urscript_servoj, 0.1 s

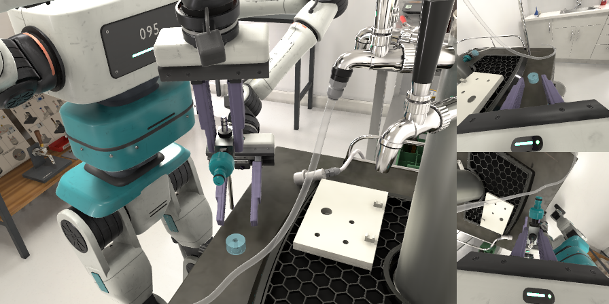R joints 130 36 -111 96 -48 86 113, 417 -127 1126, -10 17 -98, -85 -52 0, 26. L joints 97 23 -132 129 -19 -45 -66, 396 -89 942, 47 -78 -42, -86 -51 0, 47. Torso joints 377. Base. Camera 729 -500 1417, -54 65 -54, 80 60 -7
servoj([2.2697, 0.6227, -1.9434, 1.6822, -0.8311, 1.4990, 1.9731]) # right
rq_move(204) # right
servoj([1.6962, 0.4027, -2.2976, 2.2479, -0.3269, -0.7803, -1.1567]) # left
rq_move(161) # left
set_torso([0.377])
set_base([0.000, 0.000, 0.0000])

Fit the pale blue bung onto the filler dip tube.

servoj([2.2697, 0.6234, -1.9435, 1.6810, -0.8310, 1.5000, 1.9715]) # right
rq_move(255) # right
servoj([1.6779, 0.3701, -2.2852, 2.2093, -0.3181, -0.7773, -1.1525]) # left
set_base([0.000, 0.000, 0.0001])
